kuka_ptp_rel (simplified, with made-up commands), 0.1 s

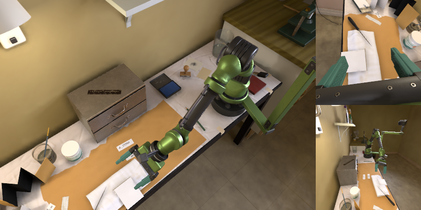R joints -36 33 -11 101 99 -19 84, 553 201 129, 77 -1 -64, 31 -88 37, 94. Camera 566 492 921, -22 -53 -82, -93 37 0

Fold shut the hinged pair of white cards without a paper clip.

END
